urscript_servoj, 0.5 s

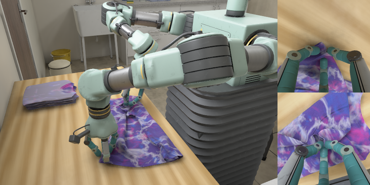R joints 101 27 -107 135 -139 97 51, 403 -92 42, 31 0 -95, -82 -50 -27, 1, tips 0 -7 148, 8 5 148, -7 4 148. L joints 105 20 -123 84 -93 76 2, 557 126 16, 0 0 -100, 85 -53 0, 21, tips 0 18 146, 16 -9 146, -16 -9 146. Torso joints 264. Base. Camera 637 631 509, -32 -81 -49, -93 36 0
servoj([1.7579, 0.4700, -1.8729, 2.3555, -2.4229, 1.6849, 0.8962]) # right
rq_move(253) # right
set_thumb([0.000, -0.007, 0.148]) # right
set_index([0.008, 0.005, 0.148]) # right
set_middle([-0.007, 0.004, 0.148]) # right
servoj([1.8319, 0.3558, -2.1487, 1.4674, -1.6282, 1.3326, 0.0350]) # left
rq_move(218) # left
set_thumb([0.000, 0.018, 0.146]) # left
set_index([0.016, -0.009, 0.146]) # left
set_middle([-0.016, -0.009, 0.146]) # left
set_torso([0.264])
set_base([0.000, 0.000, 0.0000])

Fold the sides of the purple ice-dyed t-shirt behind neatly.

rq_move(206) # right
set_thumb([0.000, 0.019, 0.131]) # right
set_index([-0.020, -0.011, 0.125]) # right
set_middle([0.021, -0.012, 0.124]) # right
servoj([1.8300, 0.3648, -2.1514, 1.4873, -1.6358, 1.3226, 0.0503]) # left
rq_move(244) # left
set_thumb([0.000, 0.008, 0.147]) # left
set_index([0.011, -0.006, 0.146]) # left
set_middle([-0.012, -0.006, 0.147]) # left
set_base([0.000, 0.000, 0.0003])
